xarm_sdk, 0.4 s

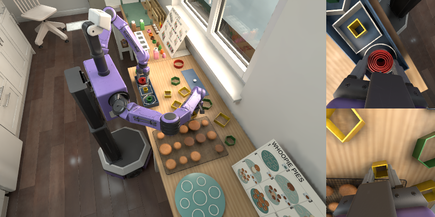R 513 -319 882, 0 0 -100, 100 6 0, 39. L 332 146 887, -15 -11 -98, -58 81 0, 69. Base. Camera -15 -883 1928, 28 53 -80, 89 -46 0
right.set_servo_cartesian([513.3, -318.9, 881.9, 179.9, -0.1, 93.5])
right.set_gripper_position(351)
left.set_servo_cartesian([331.7, 146.1, 887.2, -179.9, -10.4, -144.4])
left.set_gripper_position(622)
base.move(0.0, 0.0, 0.0)

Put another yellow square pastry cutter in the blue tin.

right.set_servo_cartesian([504.2, -302.0, 931.1, 179.9, -0.1, 92.7])
right.set_gripper_position(237)
left.set_servo_cartesian([331.6, 146.1, 888.0, -179.9, -10.5, -144.3])
left.set_gripper_position(713)
